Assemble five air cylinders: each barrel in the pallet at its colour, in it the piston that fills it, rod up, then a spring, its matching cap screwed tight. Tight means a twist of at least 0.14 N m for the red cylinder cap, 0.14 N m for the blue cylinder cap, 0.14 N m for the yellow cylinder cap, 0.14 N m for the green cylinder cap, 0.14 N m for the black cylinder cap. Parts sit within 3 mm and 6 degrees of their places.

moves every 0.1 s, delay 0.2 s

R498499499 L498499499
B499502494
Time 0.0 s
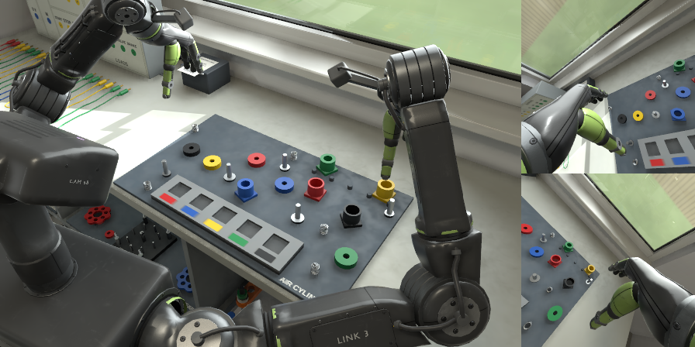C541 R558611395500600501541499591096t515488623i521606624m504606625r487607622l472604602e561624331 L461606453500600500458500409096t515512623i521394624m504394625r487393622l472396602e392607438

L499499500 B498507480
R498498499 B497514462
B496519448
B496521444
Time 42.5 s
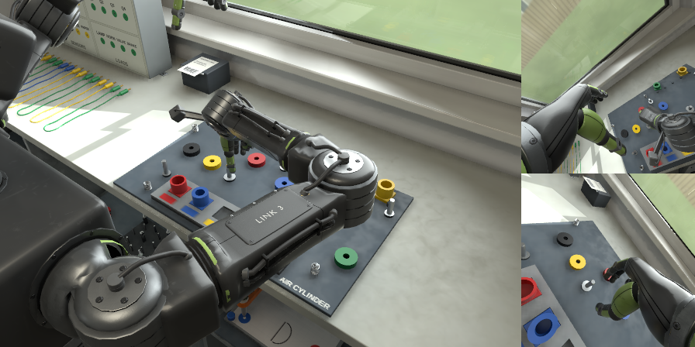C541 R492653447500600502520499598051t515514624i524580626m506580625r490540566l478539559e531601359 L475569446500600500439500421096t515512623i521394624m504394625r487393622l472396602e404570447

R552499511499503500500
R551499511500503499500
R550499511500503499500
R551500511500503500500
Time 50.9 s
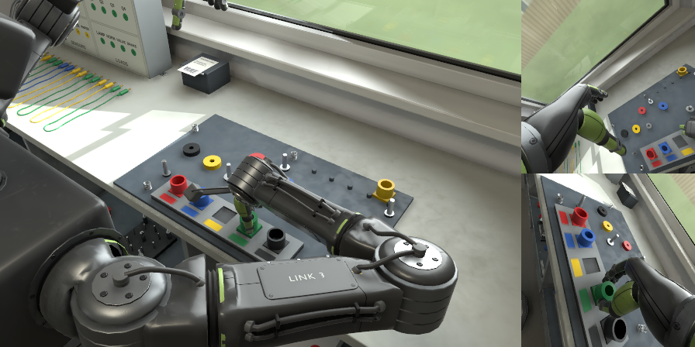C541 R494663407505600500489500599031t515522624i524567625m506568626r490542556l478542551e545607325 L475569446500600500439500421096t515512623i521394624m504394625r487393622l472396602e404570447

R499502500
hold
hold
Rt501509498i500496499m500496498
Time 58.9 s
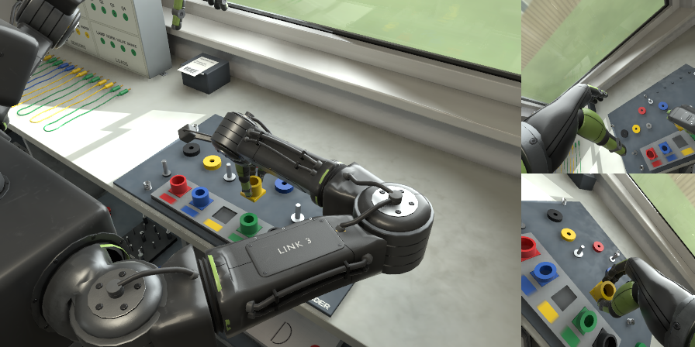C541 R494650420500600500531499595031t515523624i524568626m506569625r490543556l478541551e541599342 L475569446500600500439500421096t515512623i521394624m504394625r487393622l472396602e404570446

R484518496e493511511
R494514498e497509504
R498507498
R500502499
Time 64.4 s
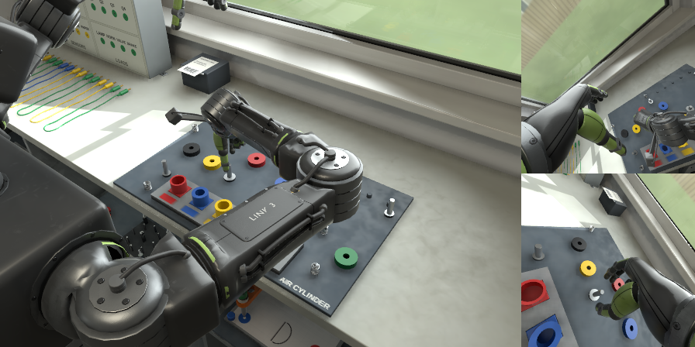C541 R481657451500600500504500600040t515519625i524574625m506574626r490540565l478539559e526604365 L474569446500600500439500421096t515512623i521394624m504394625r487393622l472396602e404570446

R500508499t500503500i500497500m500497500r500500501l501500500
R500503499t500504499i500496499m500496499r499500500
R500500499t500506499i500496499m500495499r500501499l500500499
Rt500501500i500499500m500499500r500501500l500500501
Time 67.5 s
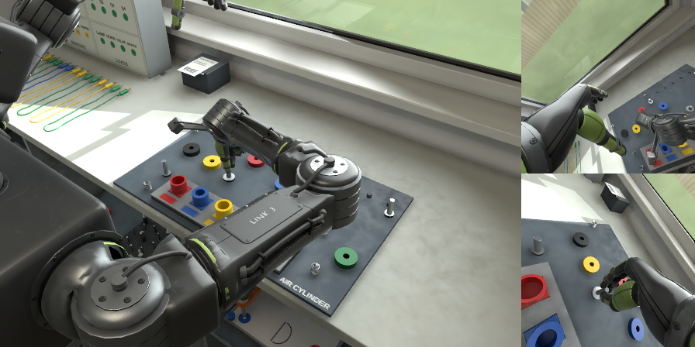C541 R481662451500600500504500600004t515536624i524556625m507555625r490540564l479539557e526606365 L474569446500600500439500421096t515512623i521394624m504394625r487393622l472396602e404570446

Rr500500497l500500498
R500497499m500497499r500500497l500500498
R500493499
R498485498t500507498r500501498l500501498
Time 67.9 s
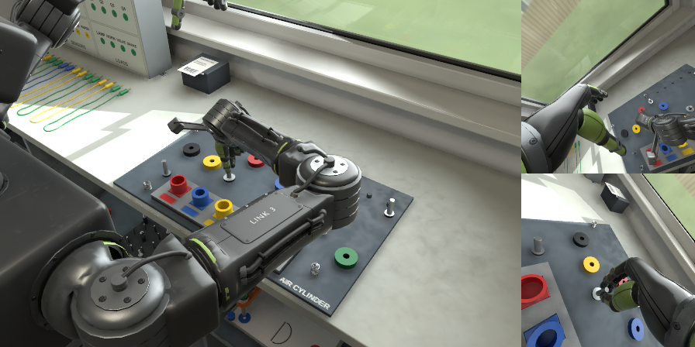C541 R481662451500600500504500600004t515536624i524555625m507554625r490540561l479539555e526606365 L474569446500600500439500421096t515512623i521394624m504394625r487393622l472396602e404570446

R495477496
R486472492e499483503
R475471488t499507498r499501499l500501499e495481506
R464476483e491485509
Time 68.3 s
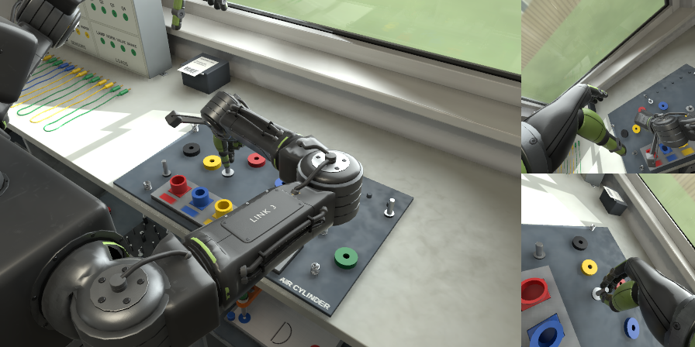C541 R480654450500600500504500600004t515536624i524555625m506554625r490541558l479540553e526601365 L475569446500600500439500421096t515512623i521394624m504394625r487393622l472396602e404570446

R458484480e487489512
R457493479m500496498r500501499l500501499e487494512
R461497481t500509498i499495498
R470501485t500510497m500495497r500501499
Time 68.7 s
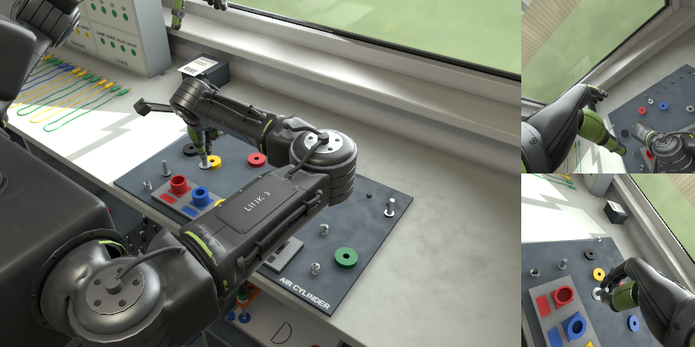C541 R466646444500600500504500600004t515536624i524555625m506554625r490542557l478541552e523596368 L474570446500600500439500421096t515512623i521394624m504394625r487393622l472396602e404570446

R482508490m500495498
R492507495i499494498
R498504497
R500501498
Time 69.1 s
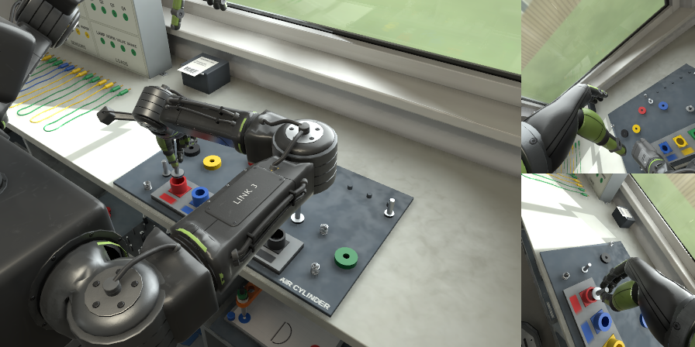C541 R452648438500600500504500600003t515536624i524555625m507554625r490543556l478542551e517597373 L474569446500600500439500421096t515512623i521394624m504394625r487393622l472396602e404570446

R500500499
R500500499
R500500499
hold
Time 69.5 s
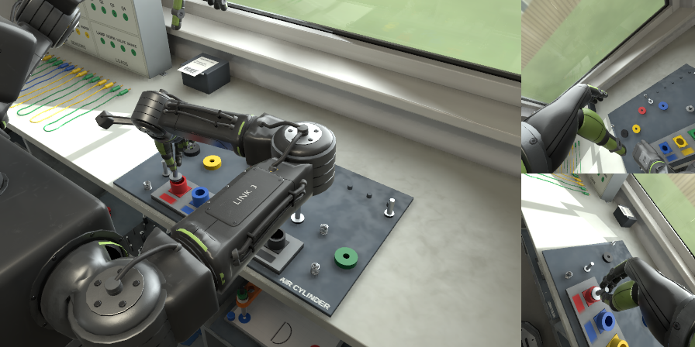C541 R452649438500600500504500600003t515536624i524555625m507554625r490543556l478542551e517597373 L474569446500600500439500421096t515512623i521394624m504394625r487393622l472396602e404570446

hold
R500501499502500498500
R501502499504500496500
R500502498
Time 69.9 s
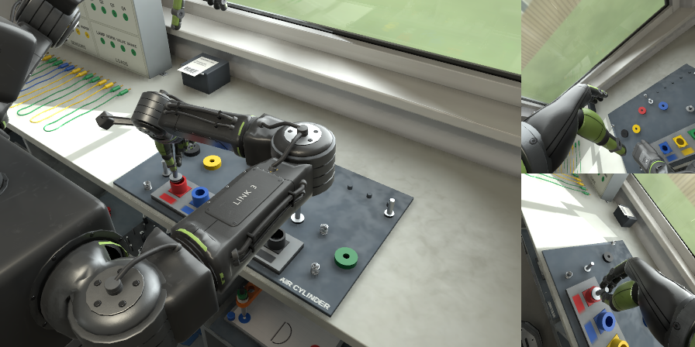C541 R452650438501600501504499600003t515536624i524555625m507554625r490543556l478542551e517597373 L474569446500600500439500421096t515512623i521394624m504394625r487393622l472396602e404570446

R500502498502500499500
R500503499
R500503499
R500502499
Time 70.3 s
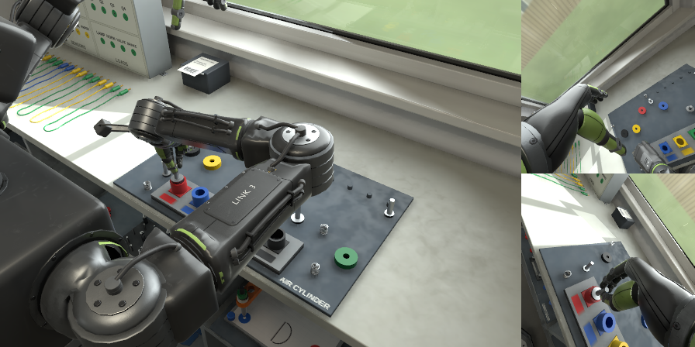C541 R452651438504600504504496600003t515536624i524555625m507554625r490543556l478542551e517598373 L474569446500600500439500421096t515512623i521394624m504394625r487393622l472396602e404570446

hold
R500500499t501510497m499494497
hold
hold
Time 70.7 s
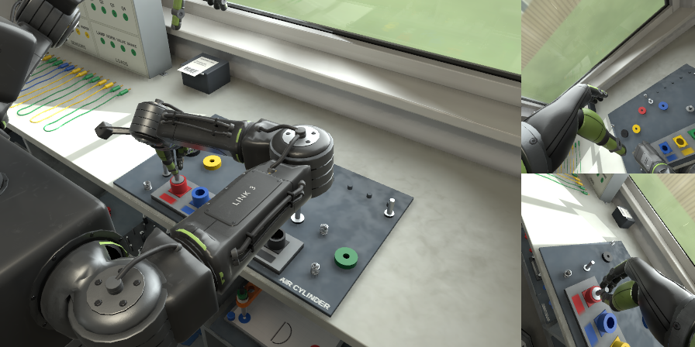C541 R452652438504600504504496600003t515536624i524555625m507554625r490543556l478542551e517599373 L474569446500600500439500421096t515512623i521394624m504394625r487393622l472396602e404570446

hold
R500502498
R500507498t501506498i498496498m500497498
R500511499
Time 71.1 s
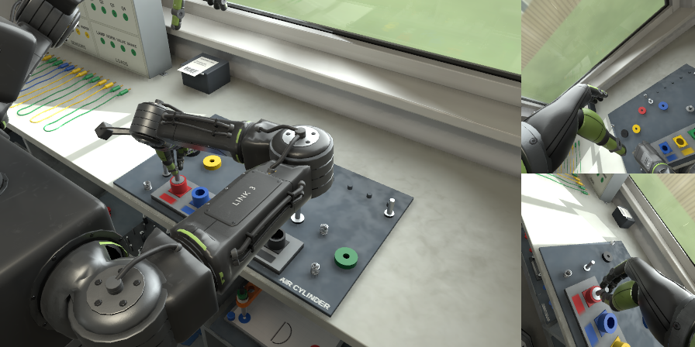C541 R452653438504600504504496600003t515537624i524555625m506554625r490543556l478542551e517599373 L474569446500600500439500421096t515512623i521394624m504394625r487393622l472396602e404570446

R500512499
R500509499t500507498i499496499e500504500
R500504499e500500500
hold
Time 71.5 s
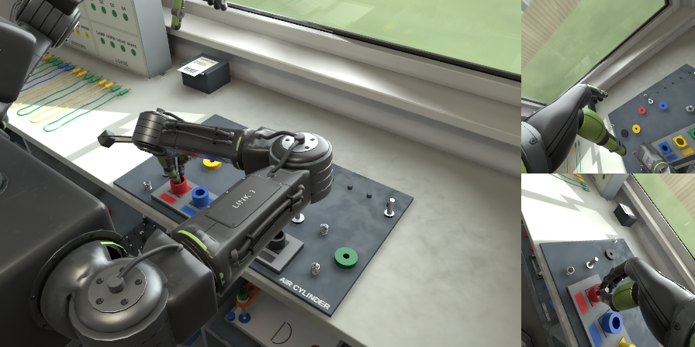C541 R452658438504600504504496600004t515536624i524555625m506554625r490543556l478542551e516602373 L474569446500600500439500421096t515512623i521394624m504394625r487393622l472396602e404570446

hold
hold
hold
R500499498t500505499i499497499m500498499
Rt500502500i500499500m500499500
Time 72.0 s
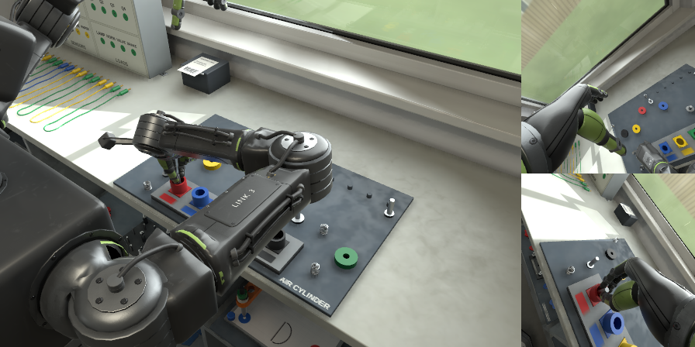C541 R452658438503600504504496600003t515536624i524555625m506554625r490543556l478542551e516602373 L474569446500600500439500421096t515512623i521394624m504394625r487393622l472396602e404570447

R500498499t500499500i500501500m500501500
R500497499t500497500i500503500m500503500
R500493499t500495500i500505500m500505500
R501489499t500489500i501512500m500514500r500499502l501498502
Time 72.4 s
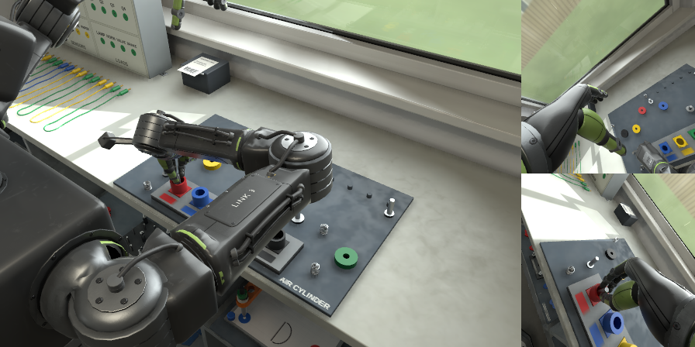C541 R453658438504600504504496600007t515534624i524557626m506555625r490543556l478542551e516601373 L474569446500600500439500421096t515512623i521394624m504394625r487393622l472396602e404570447

R508486502t500493500i500509500m500511500r500498506l500499503
R517484505m500507500r500500505l501498505
R530488509499500501500r500499503l500499503
R541493513r500500502l501498503
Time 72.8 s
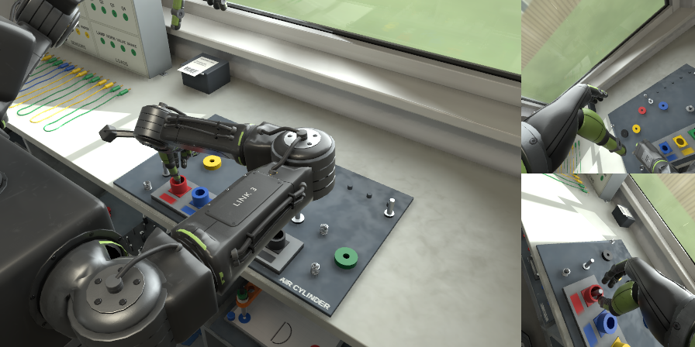C541 R456652439504600504504496600026t515526624i524567626m506567625r490541561l478540554e519599372 L474569446500600500439500421096t515512623i521394624m504394625r487393622l472396602e404570447

R547497515499500501500r500500502l501499503e518497482
R548499516r500500502
R548498516499500501500r500500502l500500502
R548498516r500500502
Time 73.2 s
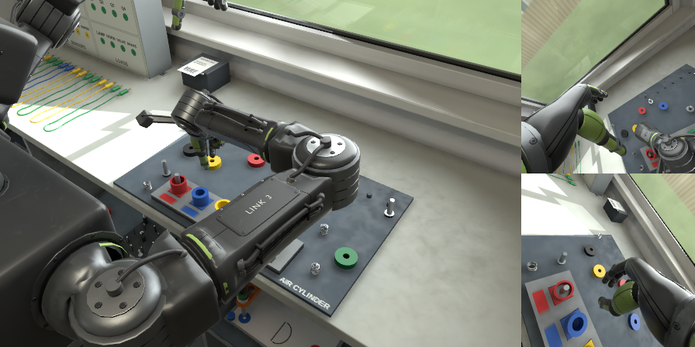C541 R475651446502600502504498600026t515526624i524567626m506567625r490541563l479539558e526598364 L475570446500600500439500421096t515512623i521394624m504394625r487393622l472396602e405571446

R548500516r500500502l500500501
R548500516499500501500r500499501
R547501516r500499501e502503498
R545502515e500503501
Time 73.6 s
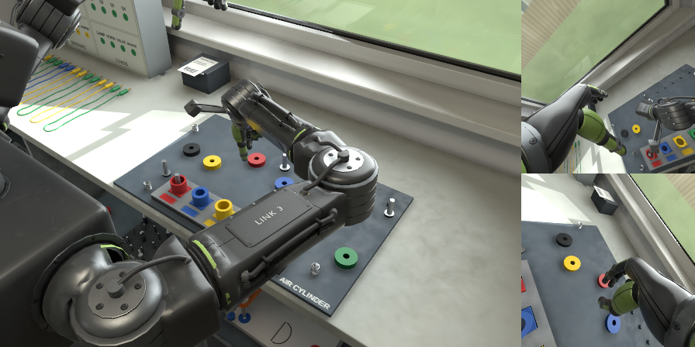C541 R497651453501600501503499600026t515526624i524567626m506567625r490541566l479539559e530600360 L475569446500600500439500421096t515512623i521394624m504394625r487393622l472396602e405571446

R537504512500500500500
R527507508
R515507505
R506507501
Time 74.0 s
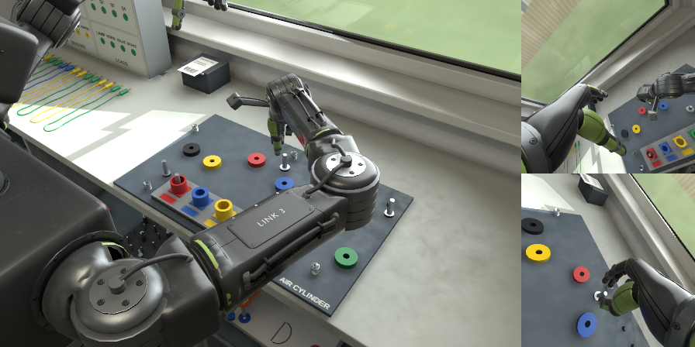C541 R514653459500600500503500600026t515526624i524567626m506567625r490540566l479539559e530602360 L475569446500600500439500421096t515512623i521394624m504394625r487393622l472396602e404570446

R501505500
R500502499
hold
R499499499
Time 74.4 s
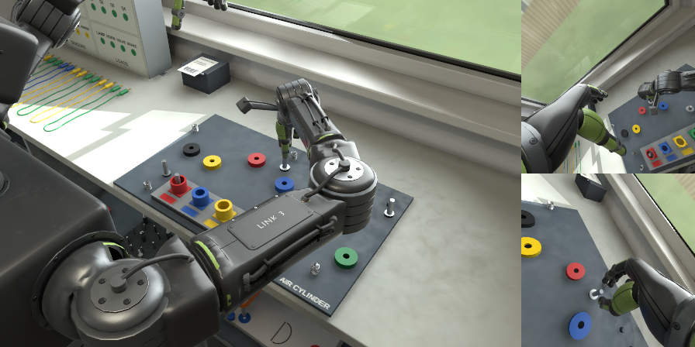C541 R515655460500600500503500600026t515526624i524567626m506567625r490540566l479539559e529604360 L475569446500600500439500421096t515512623i521394624m504394625r487393622l472396602e404570446

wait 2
R499503499
R499507499
R500511499
R500512499
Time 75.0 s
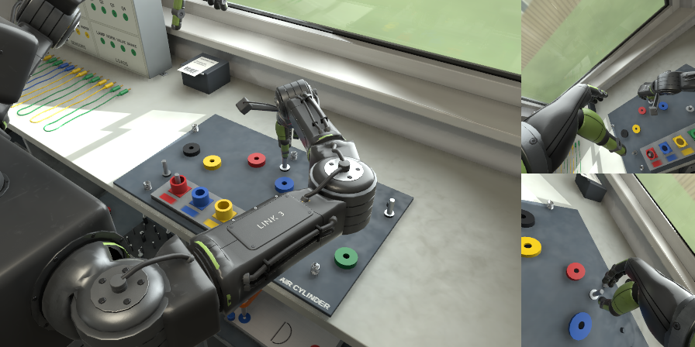C541 R515657460500600500503500600026t515526624i524567626m506567625r490540566l479539559e529605360 L475569446500600500439500421096t515512623i521394624m504394625r487393622l472396602e404570446

R499509499
R499504499
hold
hold
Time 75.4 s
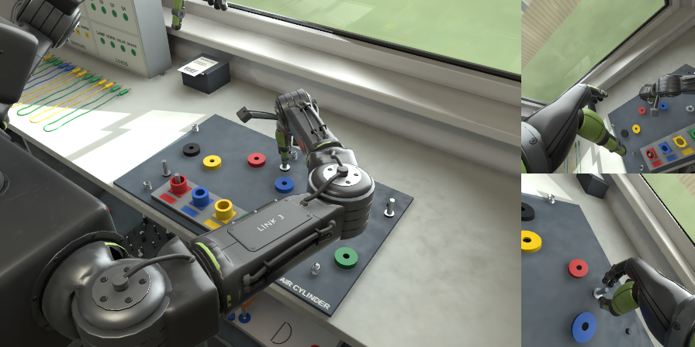C541 R515661460500600500503500600026t515526624i524567626m506567625r490540566l479539559e529607361 L475569446500600500439500421096t515512623i521394624m504394625r487393622l472396602e404570446

hold
Rt500505500i500494500m500495500
hold
Ri500494500m500495500
Rt500504500i500494500m500495500
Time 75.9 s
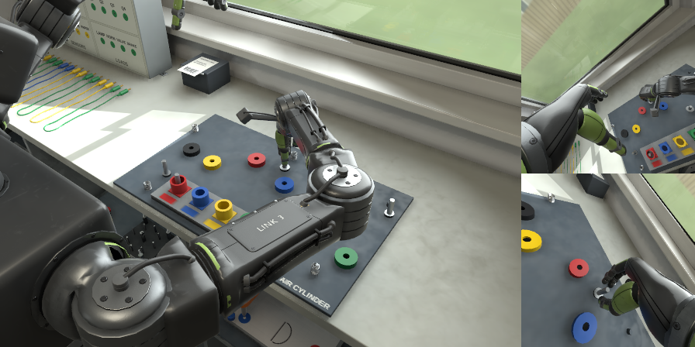C541 R515662460500600500503500600019t515529624i524563626m506564625r490540566l479539559e529607361 L475569446500600500439500421096t515512623i521394624m504394625r487393622l472396602e404570446

Rt500504500i500494500m500495500
Rt500504500i500494500m500495500
Rt500504500i500494500m500495500
Rt500504500i500494500m500495500
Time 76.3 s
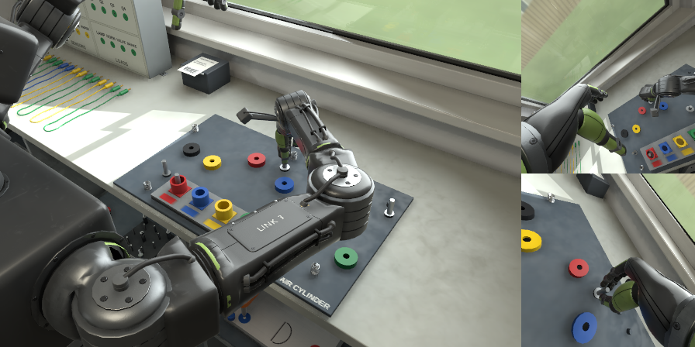C541 R515662460500600500504500600008t515534624i524556626m506558625r490540566l479539559e529607361 L475569446500600500439500421096t515512623i521394624m504394625r487393622l472396602e404570446

Rt500499500m500497500
Rt500504498i499497498m500498498r500500499
Rt501509497i498496498m500497498r500500497l500501498
Rt501512496m500497498l501500497
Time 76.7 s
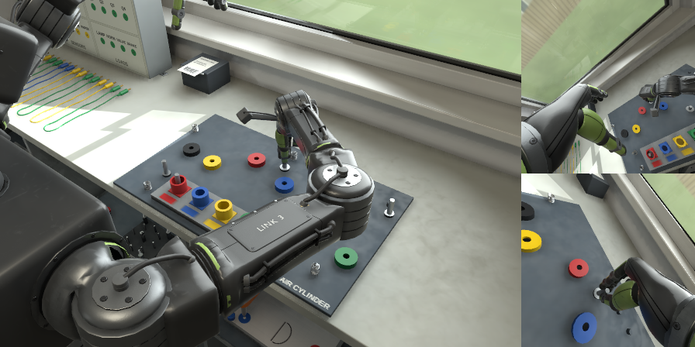C541 R515661460500600500504500600005t515534625i524552626m506555626r490540566l479539559e529607361 L475569446500600500439500421096t515512623i521394624m504394625r487393622l472396602e404570446

Rt501508498i499498499m500497499r500500497l501500497
Ri499497498r500500497l501501497
Rr500500497l501500498
Rm499496498r500500497l500500498
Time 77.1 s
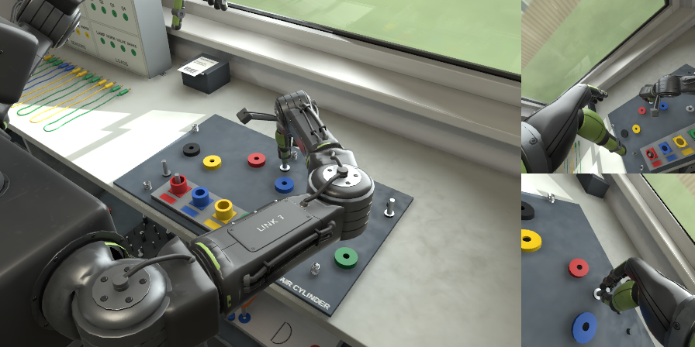C541 R515662460500600500504500600003t515536624i524553626m507556625r490540563l479539556e529607361 L475569446500600500439500421096t515512623i521394624m504394625r487393622l472396602e404570446

Rr500500497l500500498
R500496499
R500492499
R498485497r500501499l500501499
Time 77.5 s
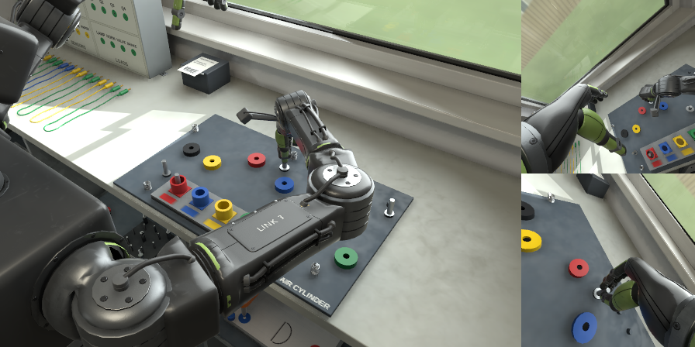C541 R515661460500600500503500600003t515536624i524553625m506556625r490540559l479540553e529607361 L475569446500600500439500421096t515512623i521394624m504394625r487393622l472396602e404570446

R494477493e504486496
R488472486
R481473475i499497499r499501499l500501499
R474477467
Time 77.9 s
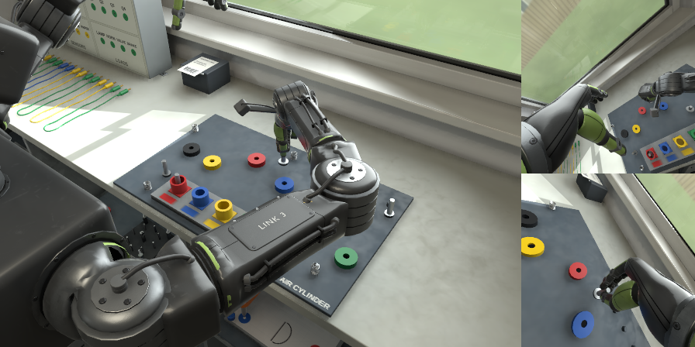C541 R513653457500600500504500600003t515536624i524553625m506556625r490541558l479541552e531601358 L475569446500600500439500421096t515512623i521394624m504394625r487393622l472396602e404570446

R470483462t500508498i499496499m500495498r500501499l500501499
R468488461t500509497r500501499e510490483
R468492460t501510497i499495498m500495497e508491485
R467495460i499495498m500494497r500501499e507492486
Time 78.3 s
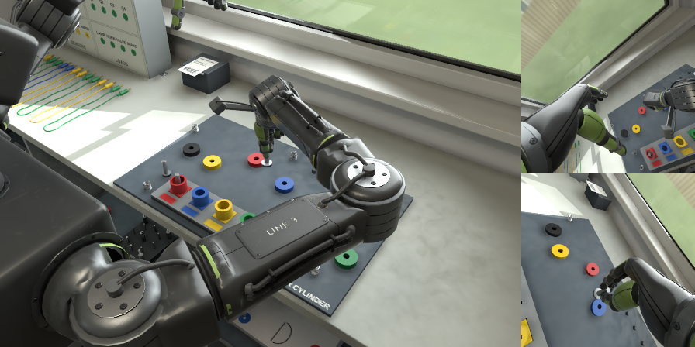C541 R500645441500600501504499600003t515537624i524553625m506556625r490542557l478542551e537596349 L475569446500600500439500421096t515512623i521394624m504394625r487393622l472396602e404570446

R467498459
R469500461i499496499
R471503465
R478506474
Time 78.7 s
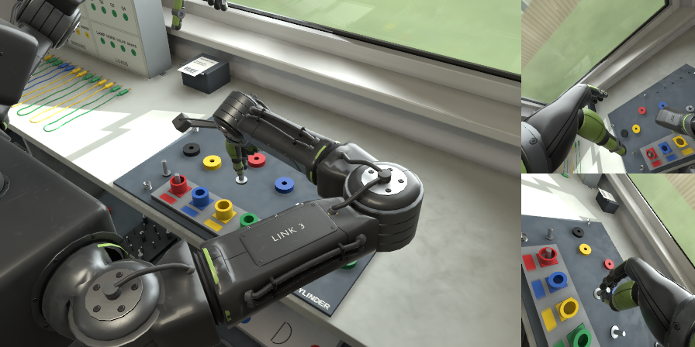C541 R487645424500600501504499600002t515537624i524552625m506556625r490543556l478542551e539594344 L475569446500600500439500421096t515512623i521394624m504394625r487393622l472396602e404570446

R487508485
R494508493
R497505497
R498503498
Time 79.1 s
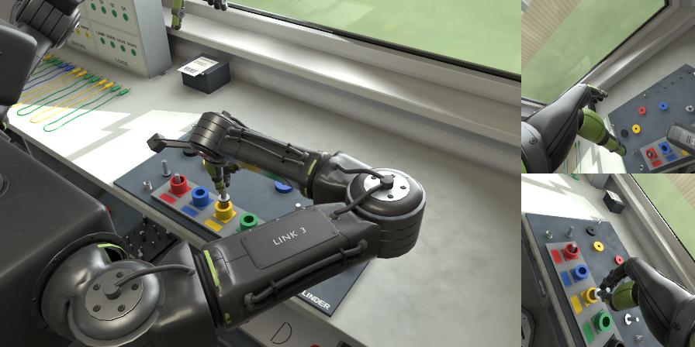C541 R480648417500600500504500600002t515537624i524552625m506556625r490543556l478542551e539596344 L475569446500600500439500421096t515512623i521394624m504394625r487393622l472396602e405570446

R499501499
hold
R500500500
hold
hold
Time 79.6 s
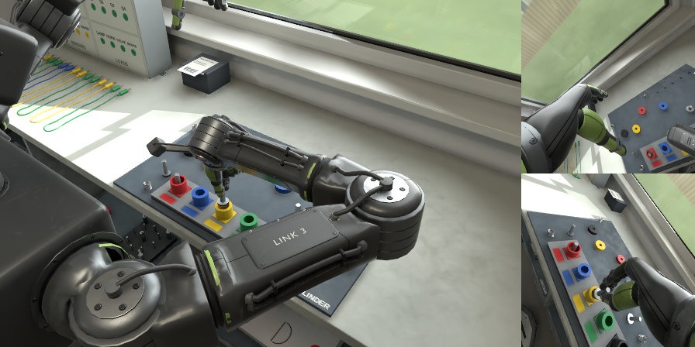C541 R480649416500600500503500600002t515537624i524552625m506556625r490543556l478542551e539597344 L475569446500600500439500421096t515512623i521394624m504394625r487393622l472396602e405570446

R499499499
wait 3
Rt500510497
hold
hold
R498501499503500500500
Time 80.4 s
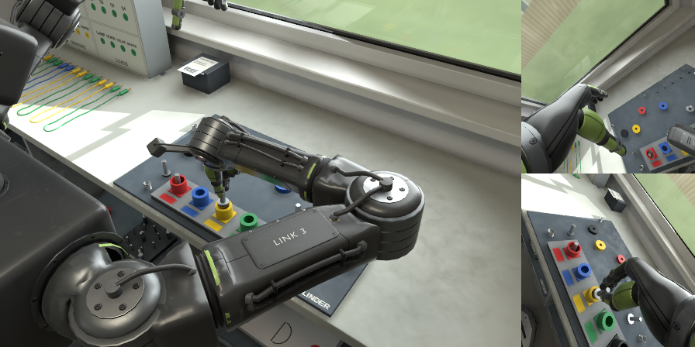C541 R480649416500600500503500600002t515537624i524552625m506556625r490543556l478542551e539597344 L475569446500600500439500421096t515512623i521394624m504394625r487393622l472396602e405570446

R498502499505500500500
R498502498504500500500
R499502499
R499503499e499499501
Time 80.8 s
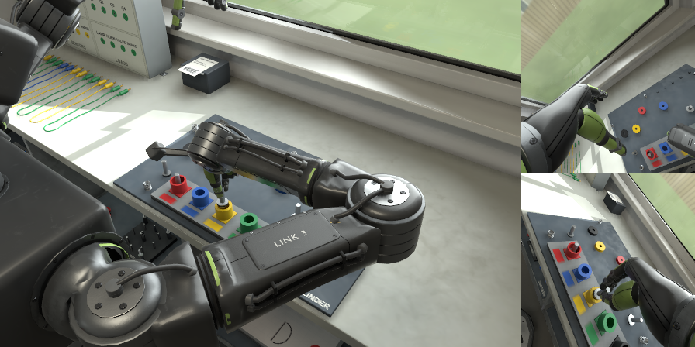C541 R480650417500600504503496600002t515537624i524552625m506556625r490543556l478542551e540598343 L475569446500600500439500421096t515512623i521394624m504394625r487393622l472396602e404570446

R499503500
R499502500
R499502499
hold
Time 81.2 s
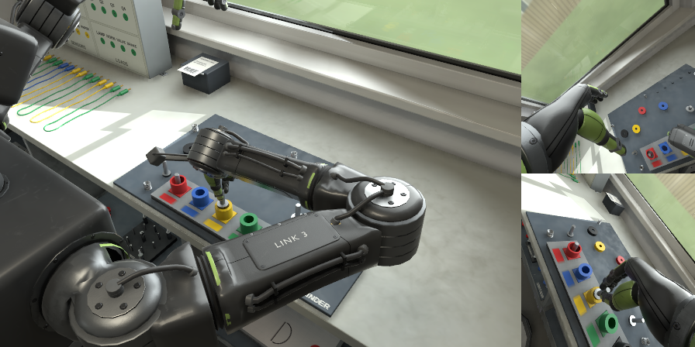C541 R480652417500600505503495600002t515537624i524552625m506556625r490543556l478542551e540599343 L475569446500600500439500421096t515512623i521394624m504394625r487393622l472396602e405570446

hold
hold
R499503499
R499507499
R499511499
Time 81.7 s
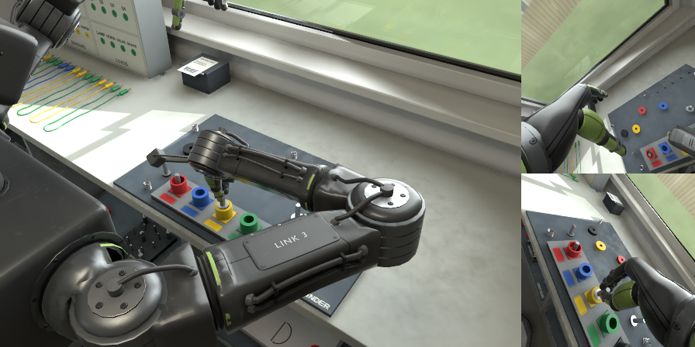C541 R480652417500600505503495600002t515537624i524552625m506556625r490543556l478542551e540600343 L475569446500600500439500421096t515512623i521394624m504394625r487393622l472396602e404570446

R499512499
R499509499
R499504499
hold
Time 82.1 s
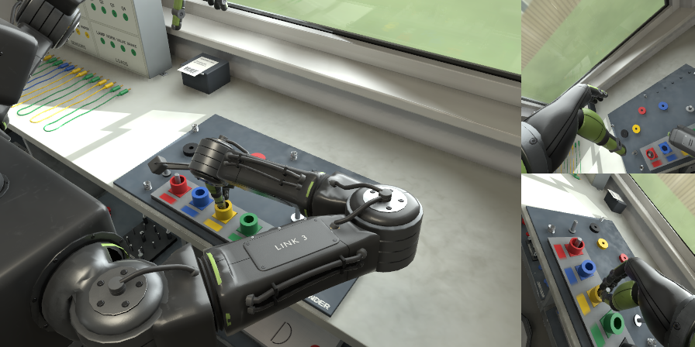C541 R480657417500600505503495600002t515537624i524552625m506556625r490543556l478542551e540603343 L475569446500600500439500421096t515512623i521394624m504394625r487393622l472396602e404570446

hold
hold
Rt500505498i500498499m500496498
R500498499t500501500i500499500m500499500
Rt500498500i500502500m500502500
